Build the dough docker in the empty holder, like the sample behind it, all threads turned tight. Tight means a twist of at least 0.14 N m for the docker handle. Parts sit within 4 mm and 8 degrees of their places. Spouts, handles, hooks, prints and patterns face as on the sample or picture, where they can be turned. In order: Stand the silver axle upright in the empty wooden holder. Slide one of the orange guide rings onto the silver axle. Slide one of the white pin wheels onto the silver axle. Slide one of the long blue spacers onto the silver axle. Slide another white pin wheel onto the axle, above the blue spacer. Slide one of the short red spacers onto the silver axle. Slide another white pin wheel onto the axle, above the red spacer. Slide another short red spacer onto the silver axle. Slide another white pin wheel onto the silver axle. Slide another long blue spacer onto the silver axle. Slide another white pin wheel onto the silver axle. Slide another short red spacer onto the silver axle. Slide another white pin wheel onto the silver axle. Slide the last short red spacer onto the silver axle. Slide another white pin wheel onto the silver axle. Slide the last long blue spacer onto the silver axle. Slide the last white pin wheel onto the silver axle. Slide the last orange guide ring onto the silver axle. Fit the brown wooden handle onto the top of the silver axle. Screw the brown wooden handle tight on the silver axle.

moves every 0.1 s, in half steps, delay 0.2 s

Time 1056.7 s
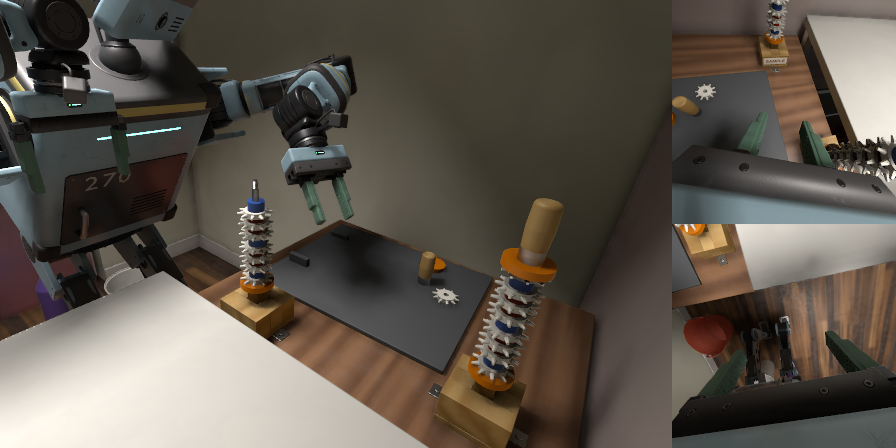C526 R405552385500600499443499418110e367512320 L505566392539571441417500445046e500516500

L569532503500462500500
L569534503500462500500
L569534503500464500500
L568534506500464500500e499516460
L568532506500462500500
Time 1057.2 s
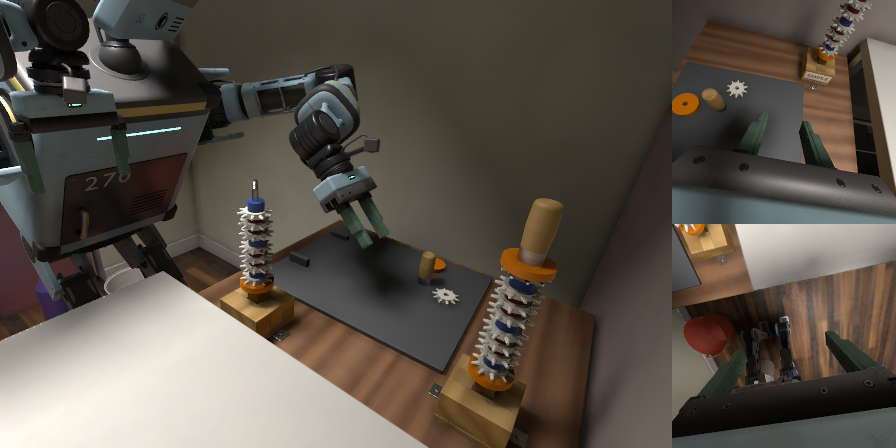C526 R405552385500600499443499418110e367512320 L524576393557571458441500419046e501521492

L567532504500462500500
L567534504502464499500
L567534504501464497500
L568534506499462498500
L567536509500462500500
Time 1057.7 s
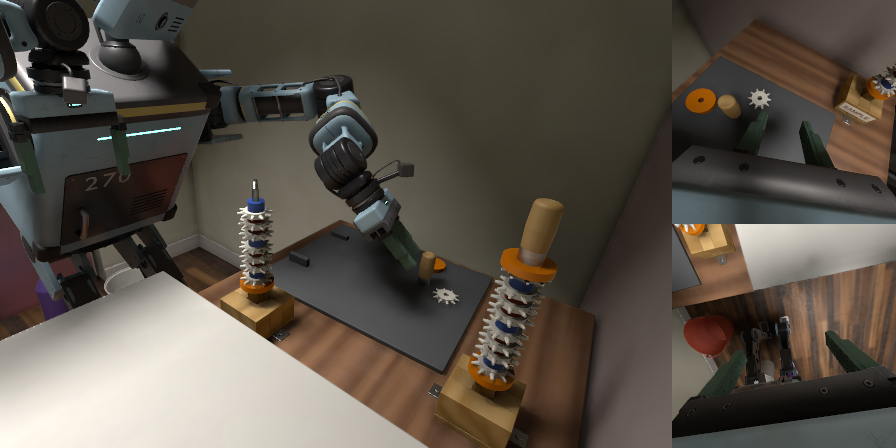C526 R405552385500600499443499418110e367512320 L541584394567571478469500405046e500526481

L565540511500464500500
L557546518500466500500
L549548525500468500500
L533536522500478500500
L518522515499488498500
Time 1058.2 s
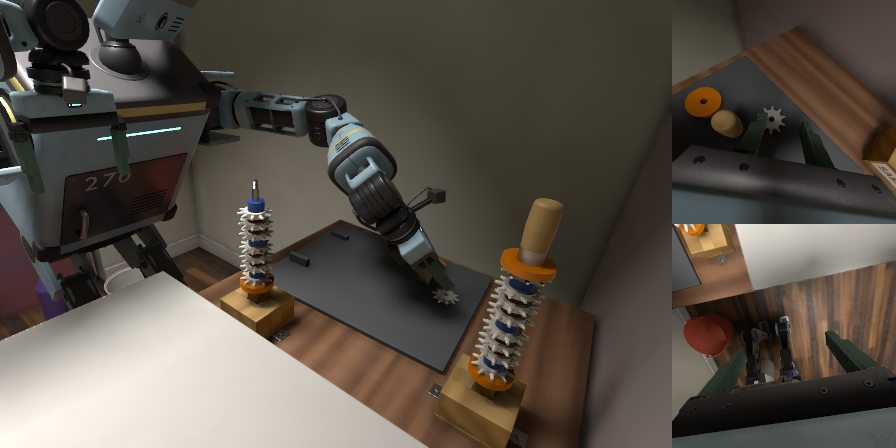C526 R405552385500600499443499418110e367512320 L558594397570571502503500400046e497537467

L509512507499494498500
L504508505500496500500
hold
hold
L500500500
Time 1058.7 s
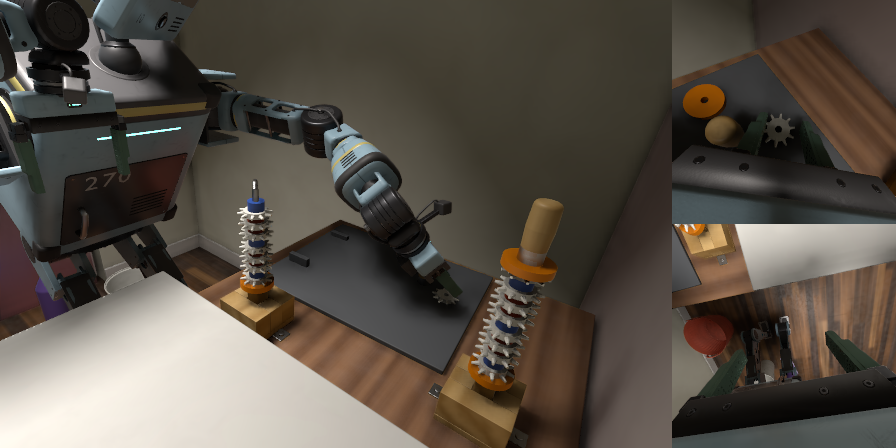C526 R405552385500600499443499418110e367512320 L563600400570571511515500401046e495542463

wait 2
L503508503
L504514505500498500500
L505520507
L504522505
L503520503
L500514500
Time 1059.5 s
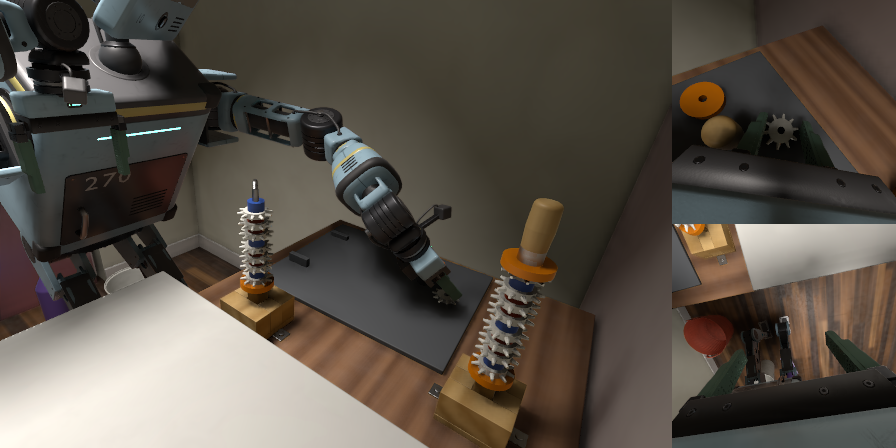C526 R405552385500600499443499418110e367512320 L564603401570571511516500401046e495544463

L497510499
hold
L500502500
L502500499500500500460
L500500500500500500460
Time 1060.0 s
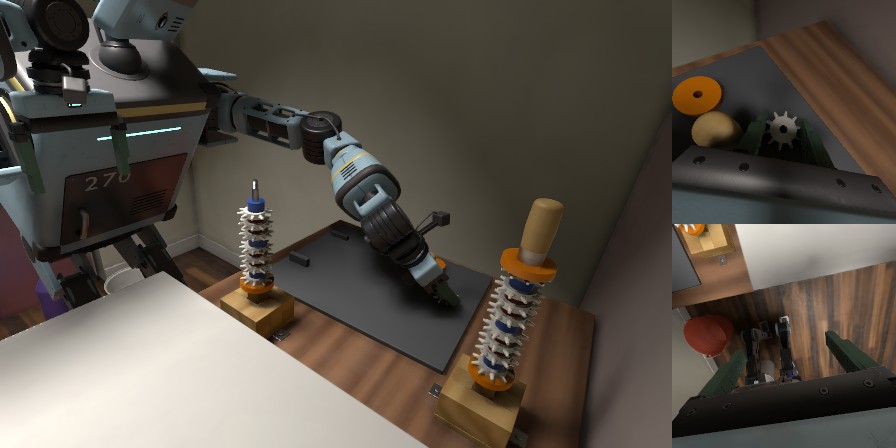C526 R405552385500600499443499418110e367512320 L564606402570571511516500401046e494546462

L500502500500500500460
hold
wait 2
L499490496
L495472491500502500500
L481442483500510500500
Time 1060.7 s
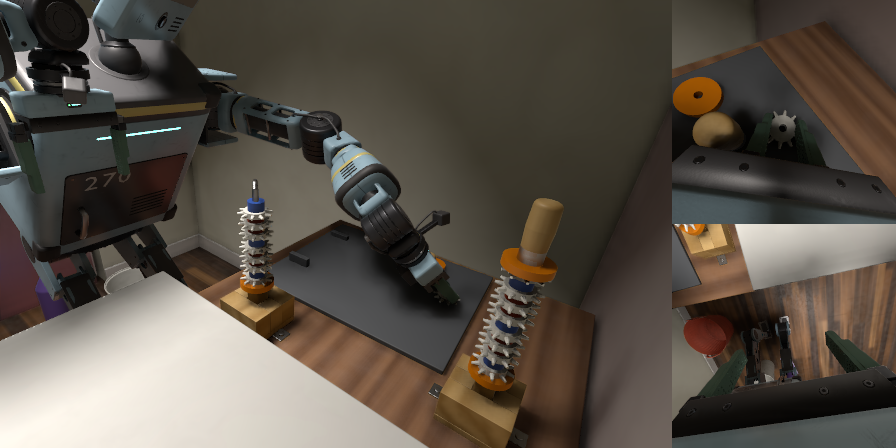C526 R405552385500600499443499418110e367512320 L564606402570571511516500401032e494546462

L467422478500518500500e514440527
L450422477500526500500e516434539
L438434481500534500500
L435444483500538500500
L437448484501540502500
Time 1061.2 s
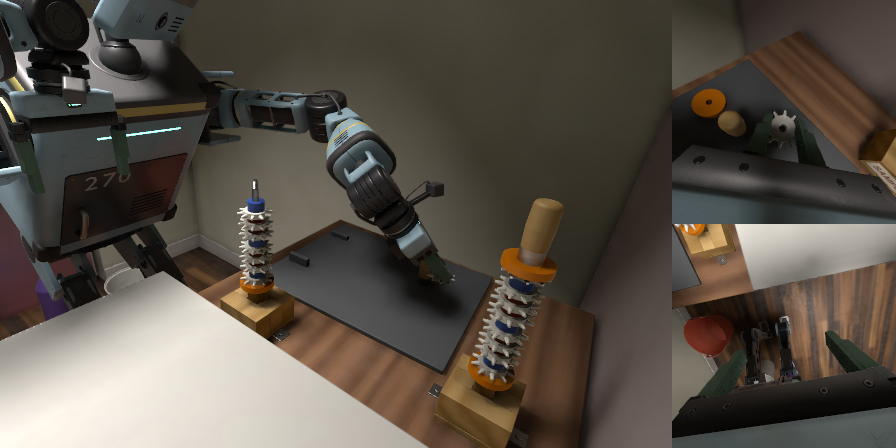C526 R405552385500600499443499418110e367512320 L557591397571570503504500400032e497534468

L435446483501540502500
L435446483500538500500
L435448483500538500500
L435448484500538500500e499466534
L435448484500538500500e497464533
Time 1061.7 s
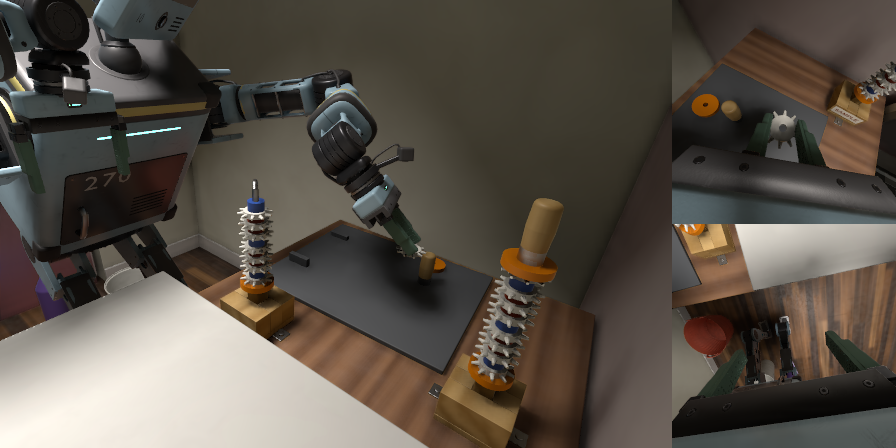C526 R405552385500600499443499418110e367512320 L538575392567570475465500406032e500523481

L433446485500538500500
L435446484501538502500
L433448483501538502500
L433448483500538500500
L433448485500538500500
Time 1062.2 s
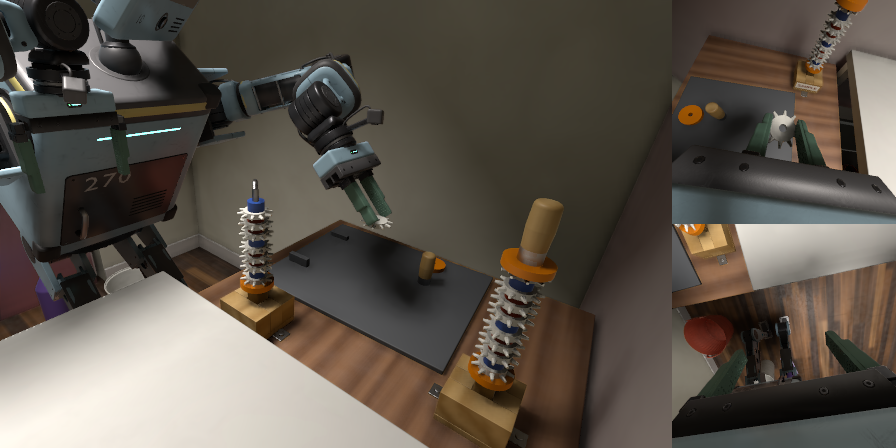C526 R405552385500600499443499418110e367512320 L522562389555571456437500422032e499515490

L435446484498540501500
L435448484498538501500e494480513
L433448485500538500500e492478507
L431450484500538500500e493482505
L428458483500538500500
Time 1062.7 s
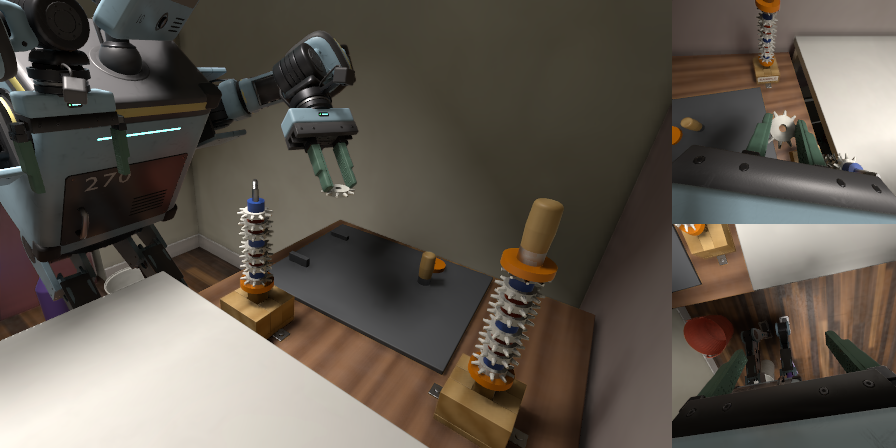C526 R405552385500600499443499418110e367512320 L502547385534570438412500452032e498510495

L426466483500540500500
L424478482501540502500
L423488480501538502500
L432498481500530500500
L447506487500524500500
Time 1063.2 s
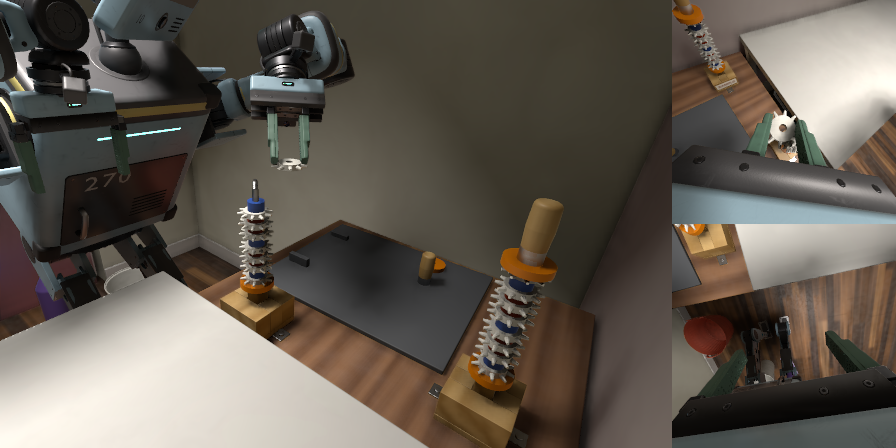C526 R405552385500600499443499418110e367512320 L482537380510571430401500486032e497508494

L468512492500514500500
L489514498500506500500
L497512499
L500508500
L500504500500500500500
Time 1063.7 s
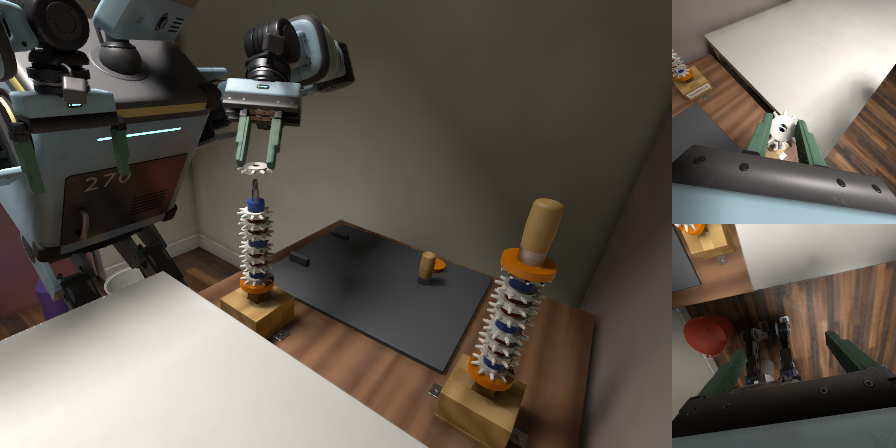C526 R405552385500600499443499418110e367512320 L473540378499571430400500501032e497510490

L500502500
hold
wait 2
L499504498
L497508499e499498498
L497512499e501500502
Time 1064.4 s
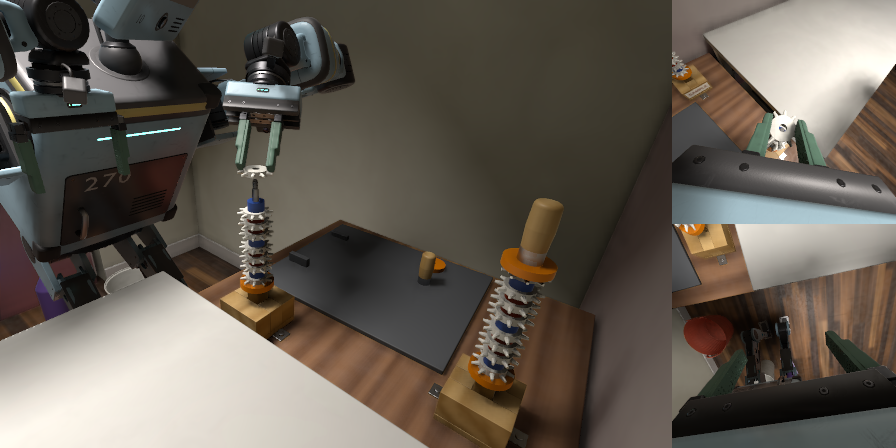C526 R405552385500600499443499418110e367512320 L472540378499571429400500501032e498510490

L498514501e501502502
L500520500e503506501
L500520500
L500524500
L500526500
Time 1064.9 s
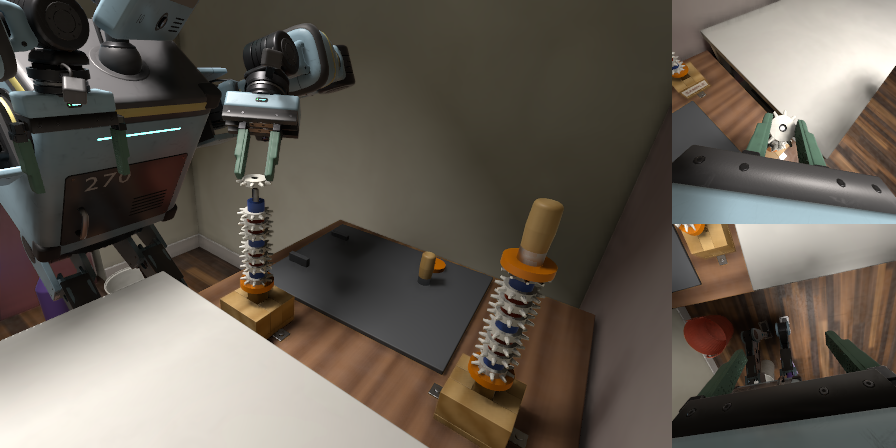C526 R405552385500600499443499418110e367512320 L472544378499571429400500502032e498511490

L500524500
L500518500500500500528
L500510500
hold
hold
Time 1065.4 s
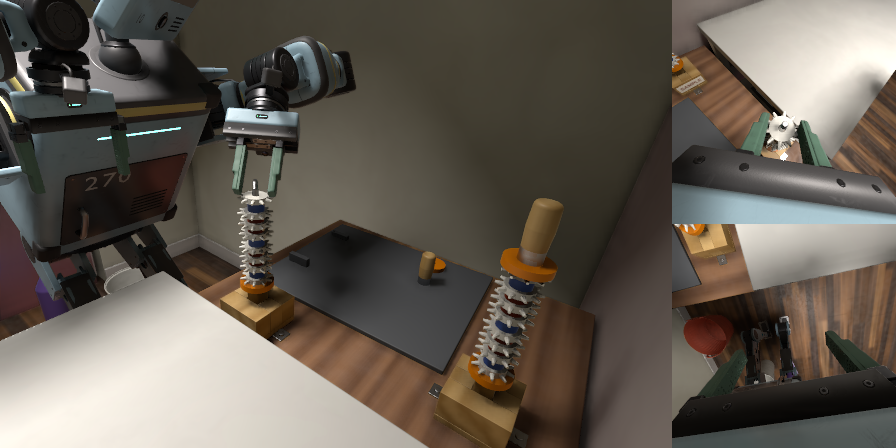C526 R405552385500600499443499418110e367512320 L472550378499571429400500502041e499513489

hold
hold
L501496515
L503492533
L510488560
L524490581500498500506e504506585
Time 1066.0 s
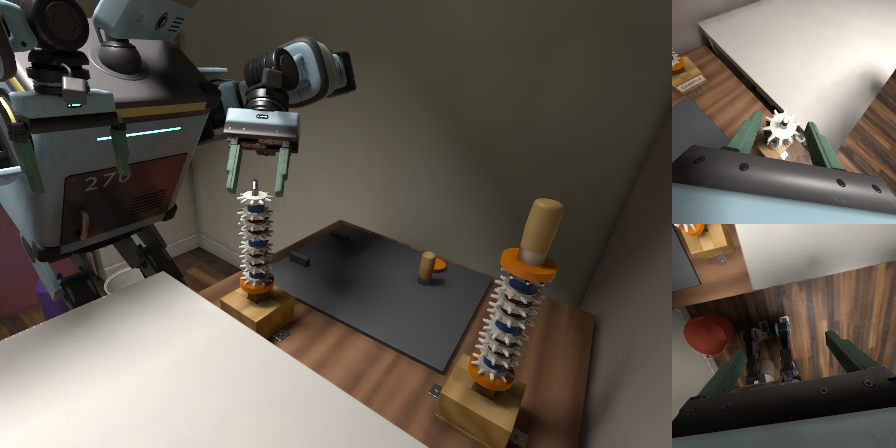C526 R405552385500600499443499418110e367512320 L472550380499571429400500501060e499514490

L554510575500494500500e503516588
L579532557501490502500e503528575
L594544545501488502500
L597548542500486500500
L597548542500486500500
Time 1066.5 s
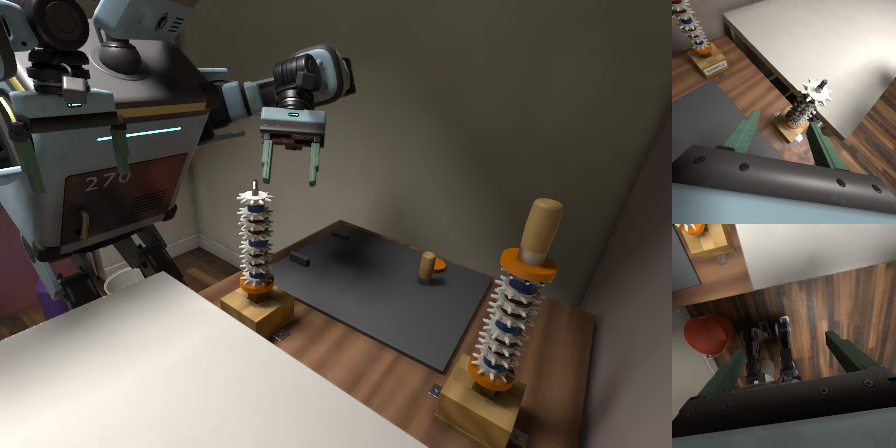C526 R405552385500600499443499418110e367512320 L483551396502571429400500497066e500517510

L597546542500488500500
L599546542500488500500e494526538
L597546540500486500500
L595544541501486497500
L597546542501486497500
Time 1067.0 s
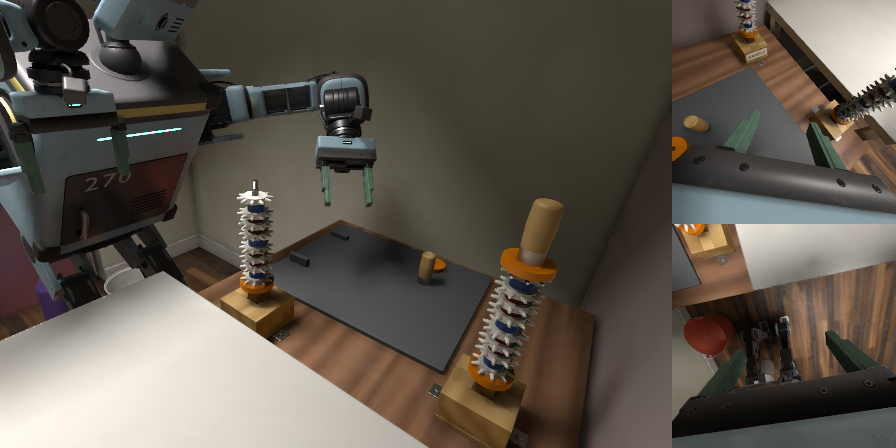C526 R405552385500600499443499418110e367512320 L509564407510571430401499486066e500527523

L597546542500488500500
L597546542500488500500
L595544541500486500500e499516504
L595546541500486500500
L597546540500486500500
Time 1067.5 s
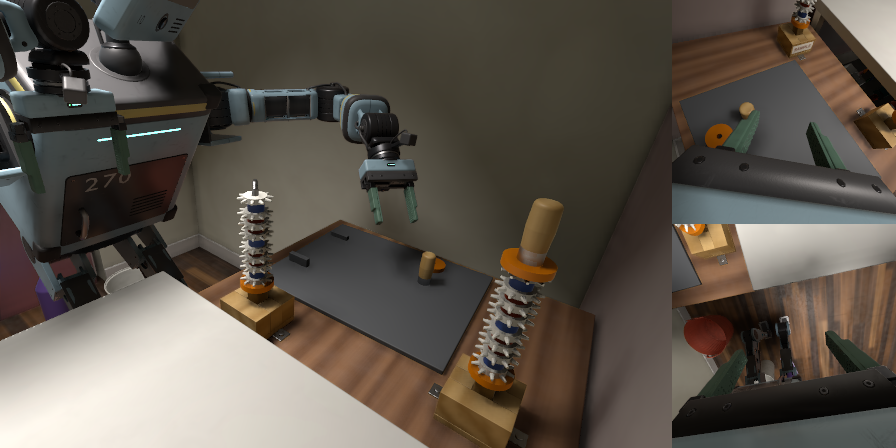C526 R405552385500600499443499418110e367512320 L535576418518571432403500474066e499535528

L593552542500486500500
L577562532499488498500
L555574525499488498500
L530560513500490500500
L510536505500494500500
